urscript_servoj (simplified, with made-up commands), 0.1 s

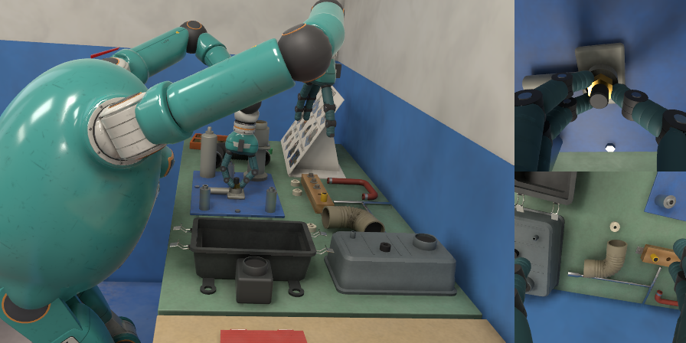R joints 138 59 -85 90 118 -98 -28, 494 -116 293, 0 0 -100, 0 100 0, 126, tips 0 -75 146, 12 74 147, -12 74 147. L joints 128 67 -111 121 -77 63 48, 411 167 49, -8 1 -100, 91 -41 -7, 13, tips 0 17 145, 12 -14 147, -12 -11 146. Torso joints 408. Base. Camera -64 -1194 572, 35 88 -32, 94 -34 7
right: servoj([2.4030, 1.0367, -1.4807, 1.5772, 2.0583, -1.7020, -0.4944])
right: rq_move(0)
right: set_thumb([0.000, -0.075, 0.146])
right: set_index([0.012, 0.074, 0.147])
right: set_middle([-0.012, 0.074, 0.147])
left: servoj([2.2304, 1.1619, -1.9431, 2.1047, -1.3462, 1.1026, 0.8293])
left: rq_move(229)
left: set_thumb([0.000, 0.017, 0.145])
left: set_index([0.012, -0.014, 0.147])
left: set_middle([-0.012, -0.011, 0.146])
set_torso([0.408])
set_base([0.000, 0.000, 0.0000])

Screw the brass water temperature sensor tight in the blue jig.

right: servoj([2.4147, 1.0392, -1.4765, 1.5729, 2.0610, -1.7108, -0.4947])
left: servoj([2.2297, 1.1693, -1.9206, 2.1084, -1.3472, 1.1169, 0.3315])
left: rq_move(255)
left: set_thumb([0.000, 0.003, 0.139])
left: set_index([0.012, 0.001, 0.141])
left: set_middle([-0.012, 0.000, 0.141])
set_torso([0.404])
set_base([0.000, 0.000, -0.0002])
